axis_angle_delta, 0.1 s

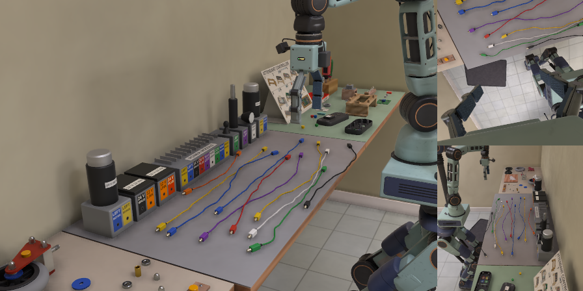R 258 347 330, 0 0 -100, 0 -100 0, 138. Base. Camera -144 1462 661, 48 -81 -33, -86 -50 -3

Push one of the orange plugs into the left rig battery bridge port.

position: 0.0 0.0 0.0
base: 1.3 3.2 0.0
